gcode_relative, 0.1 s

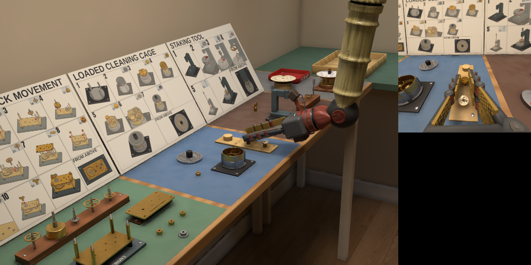R 685 2 35, 92 -16 -37, -17 -99 0, 20. Base. Camera 367 1272 562, 33 -87 -37, -94 -33 -5

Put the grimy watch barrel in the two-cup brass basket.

G91 G1 X0.4 Y0.7 Z9.8 A0.1 B0.0 C-0.2 S14.6
